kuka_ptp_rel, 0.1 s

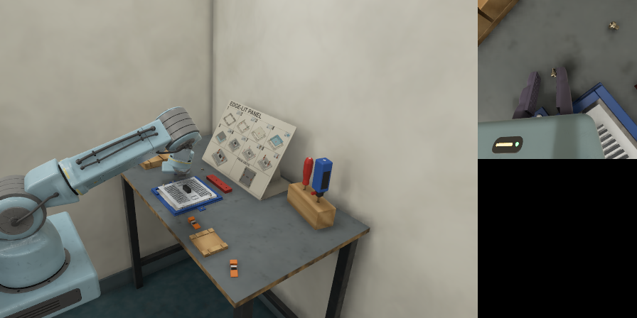R joints 6 70 46 93 -135 8 -107, 641 330 819, 35 63 -69, 86 -50 -1, 26. Torso joints 529. Base. Camera 71 -796 1481, 55 72 -43, 81 -59 4

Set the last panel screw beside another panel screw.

PTP_REL {A1 0.33, A2 -1.80, A3 -0.44, A4 0.91, A5 0.99, A6 -0.99, A7 0.53}
